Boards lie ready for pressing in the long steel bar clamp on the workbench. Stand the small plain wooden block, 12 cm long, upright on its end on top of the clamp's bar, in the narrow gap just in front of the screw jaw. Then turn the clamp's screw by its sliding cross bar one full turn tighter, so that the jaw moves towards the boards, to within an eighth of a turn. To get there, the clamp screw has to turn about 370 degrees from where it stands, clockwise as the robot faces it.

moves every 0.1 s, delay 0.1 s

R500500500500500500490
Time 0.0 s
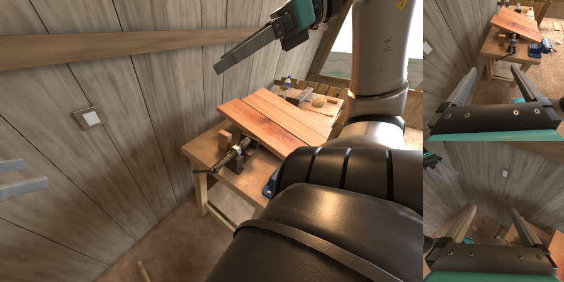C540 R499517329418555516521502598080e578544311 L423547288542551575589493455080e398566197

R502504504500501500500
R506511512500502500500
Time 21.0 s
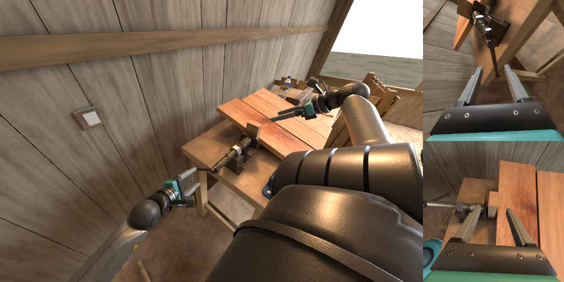C540 R564578383443562555569500572060e583565289 L480618337543544579520581445051e426588228

hold
hold
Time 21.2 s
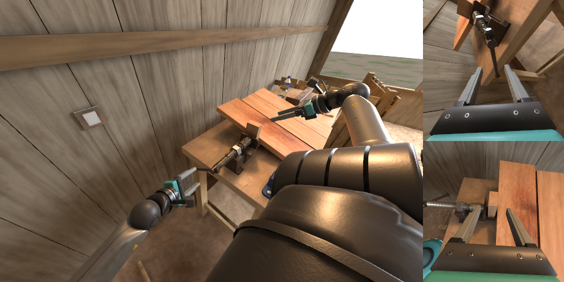C540 R564578383443562555569500572060e583565289 L480618337543543579520581445051e426588228

hold
hold
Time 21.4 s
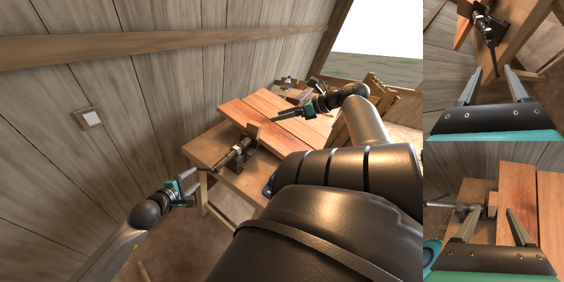C540 R564578383443562555569500572060e583565289 L480618337543543579520581445051e426588228

hold
hold
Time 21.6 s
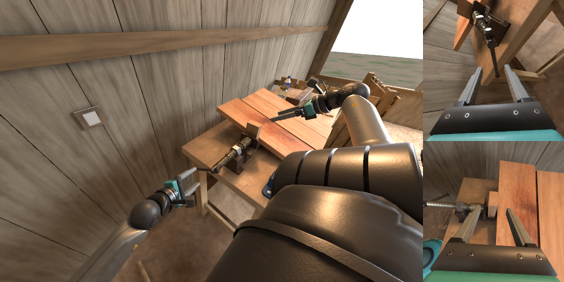C540 R564578383443562555569500572060e583565289 L480618337543543579520581445051e426588228

done
